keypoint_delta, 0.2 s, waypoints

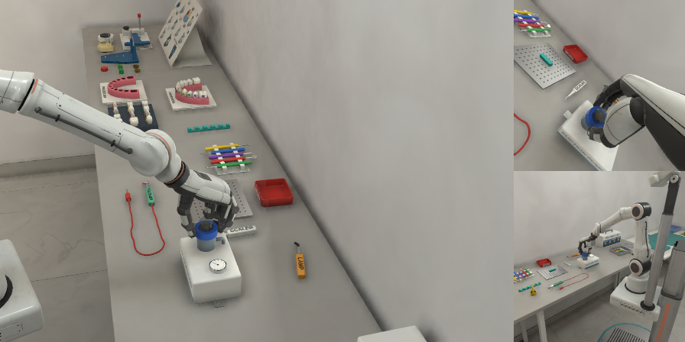R -97 898 1188, 0 100 -1, 87 0 49, 48, tips 22 31 176, 34 100 178, 8 101 177, -14 61 79, -31 60 72. Base. Camera 1028, 2 52 85, 100 -3 0

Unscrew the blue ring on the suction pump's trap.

R500501498517500501481499503t502538489i497479494m500482494r500500500l501499501 B500500500
